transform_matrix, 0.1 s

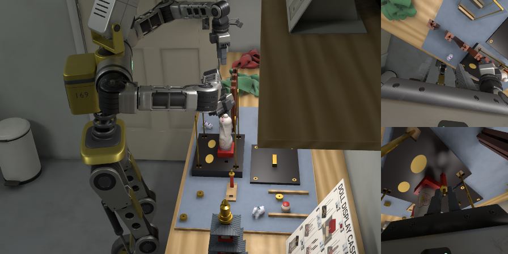R 454 -5 113, 23 -26 -94, 75 67 0, 15. L 470 222 304, 0 0 -100, 10 -100 0, 57. Base. Camera 197 -1653 1186, 6 84 -54, 99 -10 -6
right matrix: -0.627 0.745 0.226 0.454 0.699 0.667 -0.259 -0.005 -0.344 -0.004 -0.939 0.113; gripper: 0.015
left matrix: 0.995 0.097 0.003 0.470 0.097 -0.995 0.001 0.222 0.003 -0.001 -1.000 0.304; gripper: 0.057
base: 0.000 0.000 0.000

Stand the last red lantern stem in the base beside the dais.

right matrix: -0.627 0.745 0.225 0.454 0.699 0.667 -0.259 -0.005 -0.343 -0.005 -0.939 0.131
